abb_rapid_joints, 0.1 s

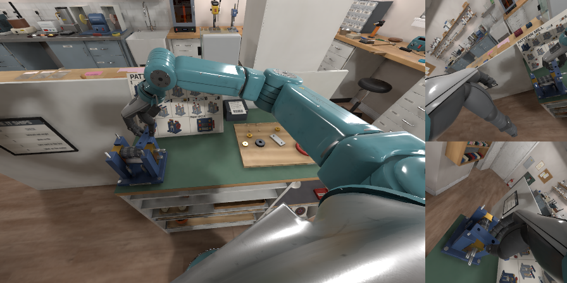R joints 89 26 -75 95 75 -67 17, 523 -16 1061, 0 0 -100, 61 79 -1, 16, tips 15 30 125, 24 61 125, 6 61 125. L joints 120 48 -57 110 89 -115 59, 413 230 1322, 0 0 -100, -100 0 0, 96, tips 15 12 123, 21 -106 124, 4 -106 125. Torso joints 330. Base. Head -30 48. Camera 129 -39 1384, 58 -34 -74, -50 -87 0
T_ROB_R: MoveAbsJ [89.3,26.1,-75.4,95.0,74.7,-66.6,16.5], vmax, fine, tool0;
T_ROB_R: g_MoveTo 16.3;
T_ROB_R: Set_thumb [14.8,29.6,124.5];
T_ROB_R: Set_index [23.9,60.6,125.4];
T_ROB_R: Set_middle [6.1,61.2,125.1];
T_ROB_L: MoveAbsJ [120.0,47.7,-57.0,109.6,89.0,-114.7,59.1], vmax, fine, tool0;
T_ROB_L: g_MoveTo 96.0;
T_ROB_L: Set_thumb [15.2,12.0,123.1];
T_ROB_L: Set_index [21.2,-105.7,124.2];
T_ROB_L: Set_middle [4.1,-106.2,125.3];
Set_torso [329.9];
Set_base [0.0,0.0,0.0];
Set_head [-30.0,47.9];

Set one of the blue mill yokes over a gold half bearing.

T_ROB_R: MoveAbsJ [89.1,20.0,-74.4,85.4,80.3,-65.3,2.9], vmax, fine, tool0;
T_ROB_R: g_MoveTo 1.4;
T_ROB_R: Set_thumb [17.1,54.1,115.7];
T_ROB_R: Set_index [21.8,48.9,121.5];
T_ROB_R: Set_middle [5.5,50.0,120.2];
T_ROB_L: MoveAbsJ [120.0,47.8,-57.0,109.7,89.1,-114.7,59.2], vmax, fine, tool0;
